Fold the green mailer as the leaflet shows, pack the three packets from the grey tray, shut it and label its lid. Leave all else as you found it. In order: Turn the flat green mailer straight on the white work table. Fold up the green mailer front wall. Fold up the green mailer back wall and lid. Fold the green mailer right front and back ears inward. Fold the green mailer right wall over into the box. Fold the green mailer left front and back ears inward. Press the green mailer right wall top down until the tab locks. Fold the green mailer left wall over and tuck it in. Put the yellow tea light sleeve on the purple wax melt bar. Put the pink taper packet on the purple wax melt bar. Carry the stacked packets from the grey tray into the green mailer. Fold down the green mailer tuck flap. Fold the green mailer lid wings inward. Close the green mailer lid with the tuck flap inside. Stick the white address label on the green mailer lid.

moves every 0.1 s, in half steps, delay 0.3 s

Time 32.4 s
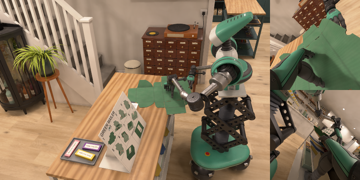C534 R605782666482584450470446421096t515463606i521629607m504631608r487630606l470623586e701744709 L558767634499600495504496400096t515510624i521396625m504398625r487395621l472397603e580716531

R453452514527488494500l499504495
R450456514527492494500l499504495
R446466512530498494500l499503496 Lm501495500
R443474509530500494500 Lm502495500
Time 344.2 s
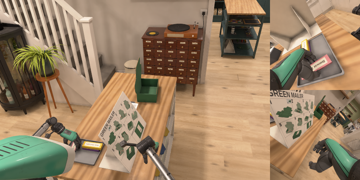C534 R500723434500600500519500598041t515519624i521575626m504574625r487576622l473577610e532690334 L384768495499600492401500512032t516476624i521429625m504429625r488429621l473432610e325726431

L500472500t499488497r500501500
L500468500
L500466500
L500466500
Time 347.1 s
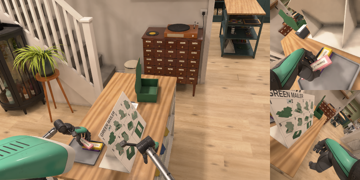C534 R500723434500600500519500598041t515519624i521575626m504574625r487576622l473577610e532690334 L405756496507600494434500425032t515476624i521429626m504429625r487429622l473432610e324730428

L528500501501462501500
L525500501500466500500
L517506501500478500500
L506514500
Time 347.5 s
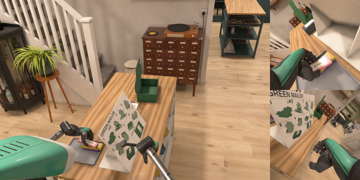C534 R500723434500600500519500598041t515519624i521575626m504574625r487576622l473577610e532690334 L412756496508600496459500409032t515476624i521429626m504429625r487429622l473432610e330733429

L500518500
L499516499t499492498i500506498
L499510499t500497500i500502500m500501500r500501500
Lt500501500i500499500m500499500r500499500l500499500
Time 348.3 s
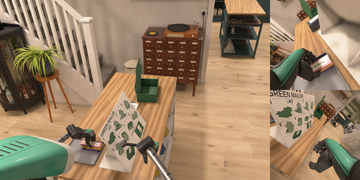C534 R500723434500600500519500598041t515519624i521575626m504574625r487576622l473577610e532690334 L415760496509600498475500403033t515477624i521429626m504429625r487429622l473431610e335735429

Lt500511500i500490500m500490500r500490500l500486500
Lt500511500i500490500m500490500r500490500l501489500
Lm500494500
Ll500496499
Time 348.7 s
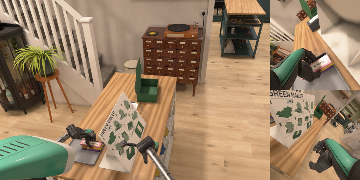C534 R500723434500600500519500598041t515519624i521575626m504574625r487576622l473577610e532690334 L416760496509600498475500403040t515480624i521425625m504424625r487424622l473427610e335735429

hold
Ll499498500
hold
hold
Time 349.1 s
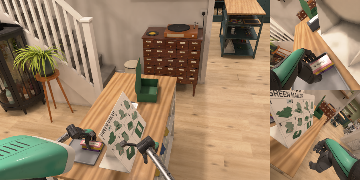C534 R500723434500600500519500598041t515519624i521575626m504574625r487576622l473577610e532690334 L416760496509600498475500403060t515491624i521415625m504415625r487415622l473415609e335735429

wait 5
L499512499
L497526497
L497530497
L497524500
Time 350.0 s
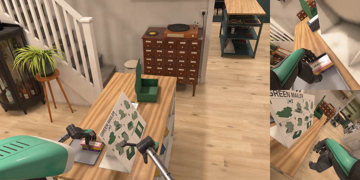C534 R500723434500600500519500598041t515519624i521575626m504574625r487576622l473577610e532690334 L416760496509600498475500403061t515491624i521415625m504415625r487415622l473413609e335735429

L499520501
L500520500
L500512500
hold
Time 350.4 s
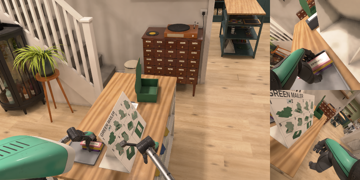C534 R500723434500600500519500598041t515519624i521575626m504574625r487576622l473577610e532690334 L415765496509600498475500403061t515491624i521415625m504415625r487415622l473413609e335736427

hold
Lt500494500i500506500m500505500r500506500l500505500
Lt500489500i500511500m500511500r500511500l500511500
Lt500488500i500512500m500512500r500512500l500510500
Lt500499500i499500500m500499500r500503500l500503500
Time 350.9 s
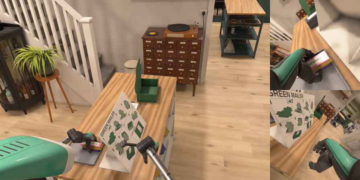C534 R500723434500600500519500598041t515519624i521575626m504574625r487576622l473577610e532690334 L415768496509600498475500403060t515491624i521415625m504416625r487415622l473413609e335737427

Lt500496499i499499499m500496500
Lt501489498i500502499m500497500
Lt501488498i500505499m500501500r500502499
L500500500t501487498i500509499m500505499l500501500
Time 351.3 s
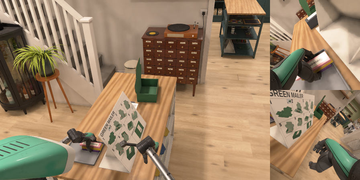C534 R500723434500600500519500598041t515519624i521575626m504574625r487576622l473577610e532690334 L415768496509600498475500403047t515485625i521423626m504423625r487424622l473423610e335737427

Lt500488498l500504500
Li500509499m500505500
Lt500487498
hold
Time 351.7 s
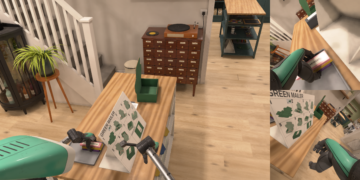C534 R500723434500600500519500598041t515519624i521575626m504574625r487576622l473577610e532690334 L415768496509600498475500403044t516481624i521423625m504422625r487423621l473423610e335737427

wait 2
L500496500
L500492500
L500486500
L500478500
L500472500
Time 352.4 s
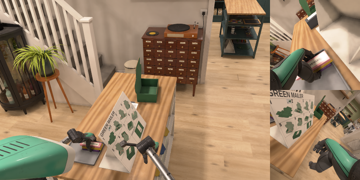C534 R500723434500600500519500598041t515519624i521575626m504574625r487576622l473577610e532690334 L415767496509600498475500403044t515482624i521423625m504423625r487423621l473426610e335737427

L500468500
L500464500
L500464500
L500474500
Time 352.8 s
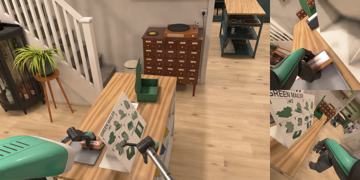C534 R500723434500600500519500598041t515519624i521575626m504574625r487576622l473577610e532690334 L415765496509600498474500403044t515482624i521423625m504423625r487423621l473426610e335736427

hold
hold
hold
L497488494
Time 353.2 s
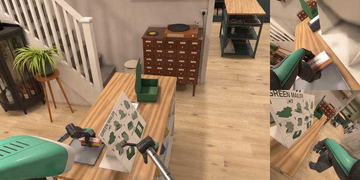C534 R500723434500600500519500598041t515519624i521575626m504574625r487576622l473577610e532690334 L415758496509600498475500403044t515482624i521423625m504423625r487423621l473426610e335735429

L496476490
L492468483
L491468476e484490504
L487464466
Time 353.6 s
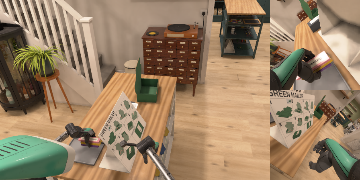C534 R500723434500600500519500598041t515519624i521575626m504574625r487576622l473577610e532690334 L415756496509600498474500403044t515482624i521423625m504423625r487423621l473426610e335735429

L482462457
L478458447
L475460441
L475462435
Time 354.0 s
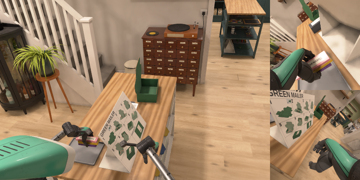C534 R500723434500600500519500598041t515519624i521575626m504574625r487576622l473577610e532691334 L413750490509600498475501403044t515482624i521423625m504423625r487423621l473426610e332733429

L475466438t499487498m501504499r501502500
L478470444
L481476453
L483480461
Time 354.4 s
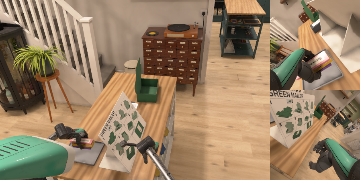C534 R500723434500600500519500598041t515519624i521575626m504574625r487576622l473577610e532691334 L408742478509600499475501403044t515482624i521423625m504423625r487423621l473426610e326733427

L487484468
L492490480
hold
hold
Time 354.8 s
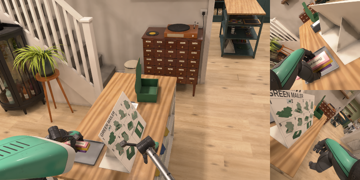C534 R500723434500600500519500598041t515519624i521575626m504574625r487576622l473577610e532691334 L404738469509600498475501403044t515482624i521424625m505423625r488423622l473426610e322732425

hold
B500499501
B499497503
B498494506
